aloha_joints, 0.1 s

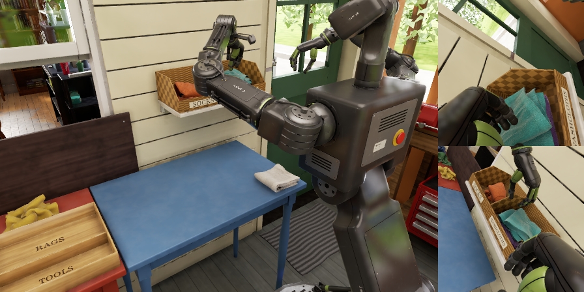R joints 91 66 -55 110 101 -74 5, 454 -224 1238, 14 15 -98, 71 67 21, 28, tips 15 25 124, 21 68 125, 4 68 125, -12 68 121, -27 70 109. L joints 103 16 -73 63 90 -67 -17, 626 -6 1249, 29 0 -96, -45 88 -14, 26, tips 15 -26 124, 21 -67 125, 4 -68 125, -12 -68 122, -28 -70 109. Torso joints 472. Base. Camera -411 733 1536, 75 -48 -46, -54 -84 -2
[1.802, 0.273, -1.275, 1.097, 1.565, -1.162, -0.301, 0.27, 0.015, -0.026, 0.124, 0.021, -0.067, 0.125, 0.004, -0.068, 0.125, -0.012, -0.068, 0.122, -0.028, -0.070, 0.109, 1.589, 1.149, -0.962, 1.922, 1.758, -1.298, 0.089, 0.29, 0.015, 0.025, 0.124, 0.021, 0.068, 0.125, 0.004, 0.068, 0.125, -0.012, 0.068, 0.121, -0.027, 0.070, 0.109, 0.472, 0.000, 0.000, 0.000]

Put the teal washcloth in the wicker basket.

[1.776, 0.240, -1.283, 1.071, 1.542, -1.129, -0.323, 0.27, 0.015, -0.027, 0.124, 0.021, -0.067, 0.125, 0.004, -0.068, 0.125, -0.012, -0.067, 0.122, -0.028, -0.070, 0.109, 1.565, 1.183, -0.950, 1.926, 1.794, -1.289, 0.034, 0.29, 0.015, 0.025, 0.124, 0.021, 0.068, 0.125, 0.004, 0.069, 0.125, -0.012, 0.068, 0.121, -0.027, 0.070, 0.109, 0.472, 0.000, 0.000, 0.000]
